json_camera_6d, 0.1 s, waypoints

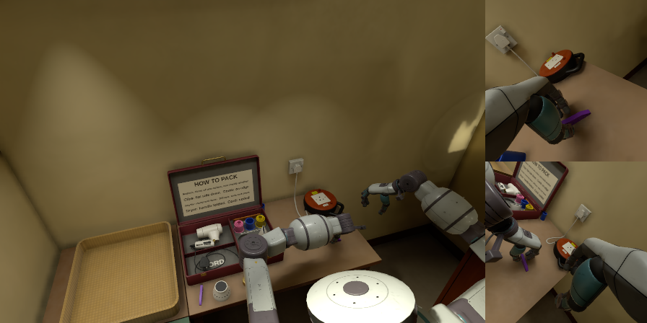R 642 224 1445, 3 82 58, -66 -42 62, 58, tips 22 19 153, 30 97 155, 5 97 155. L 464 395 1535, 2 82 57, 11 56 -82, 26, tips 22 -35 154, 30 -81 154, 5 -82 155. Base. Camera 1249, -3 -82 -57
{"right": {"position": [0.642, 0.224, 1.445], "rotation": [-0.750, 0.398, -0.529, -0.661, -0.418, 0.623], "gripper": 0.058, "thumb": [0.022, 0.019, 0.153], "index": [0.030, 0.097, 0.155], "middle": [0.005, 0.097, 0.155]}, "left": {"position": [0.464, 0.395, 1.535], "rotation": [0.994, -0.079, 0.080, 0.111, 0.560, -0.821], "gripper": 0.026, "thumb": [0.022, -0.035, 0.154], "index": [0.030, -0.081, 0.154], "middle": [0.005, -0.082, 0.155]}, "base": [0.000, 0.000, 0.000]}

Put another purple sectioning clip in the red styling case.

{"right": {"position": [0.642, 0.224, 1.445], "rotation": [-0.747, 0.400, -0.531, -0.664, -0.410, 0.625], "gripper": 0.057, "thumb": [0.022, 0.019, 0.153], "index": [0.030, 0.097, 0.155], "middle": [0.005, 0.097, 0.155]}, "left": {"position": [0.465, 0.401, 1.538], "rotation": [0.994, -0.079, 0.080, 0.110, 0.561, -0.820], "gripper": 0.027, "thumb": [0.022, -0.035, 0.154], "index": [0.030, -0.081, 0.154], "middle": [0.005, -0.081, 0.155]}, "base": [0.000, -0.001, 0.000]}
